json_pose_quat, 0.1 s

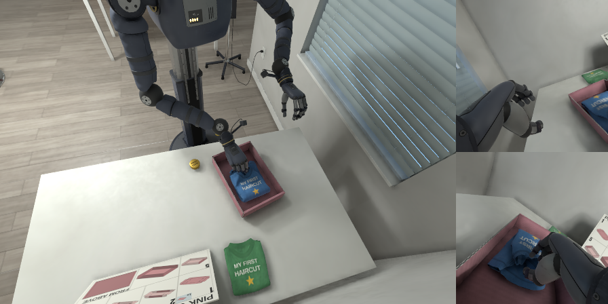R 519 -22 830, 30 14 -94, 95 -7 30, 13, tips 15 27 124, 15 67 125, 6 44 74, -10 40 66, -21 39 60. L 475 227 1012, 52 -26 -82, -85 -1 -53, 46, tips 15 -16 124, 21 -77 126, 4 -77 125, -12 -78 121, -28 -80 109. Base. Camera 840 -350 1677, -43 31 -85, 52 85 5
{"right": {"position": [0.519, -0.022, 0.830], "rotation": [0.056, 0.715, 0.678, 0.159], "gripper": 0.013, "thumb": [0.015, 0.027, 0.124], "index": [0.015, 0.067, 0.125], "middle": [0.006, 0.044, 0.074], "ring": [-0.010, 0.040, 0.066], "little": [-0.021, 0.039, 0.060]}, "left": {"position": [0.475, 0.227, 1.012], "rotation": [0.105, -0.652, 0.695, -0.283], "gripper": 0.046, "thumb": [0.015, -0.016, 0.124], "index": [0.021, -0.077, 0.126], "middle": [0.004, -0.077, 0.125], "ring": [-0.012, -0.078, 0.121], "little": [-0.028, -0.080, 0.109]}, "base": [0.000, 0.000, 0.000]}

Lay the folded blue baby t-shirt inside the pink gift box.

{"right": {"position": [0.513, -0.024, 0.845], "rotation": [0.057, 0.715, 0.678, 0.163], "ring": [-0.010, 0.041, 0.066]}, "left": {"middle": [0.004, -0.078, 0.125], "ring": [-0.013, -0.078, 0.121], "little": [-0.027, -0.080, 0.109]}}
